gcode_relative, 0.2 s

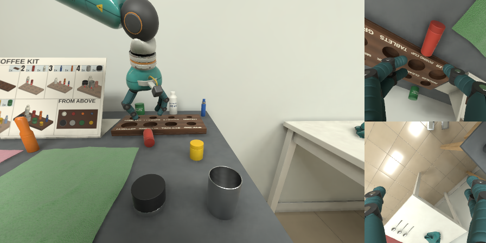R 394 -195 1211, 0 0 -100, 0 100 0, 126, tips 0 -75 146, 12 74 147, -12 74 147. L 390 444 951, 19 35 -91, -97 23 -11, 57, tips 0 38 145, 12 -36 147, -12 -37 147. Base. Head 46 21. Camera 173 67 1080, 65 67 -35, 72 -70 0

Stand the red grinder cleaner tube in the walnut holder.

T2 G91 G1 X-3.1 Y-3.4 Z-9.3 A2.1 B2.3 C-6.0 S59.1
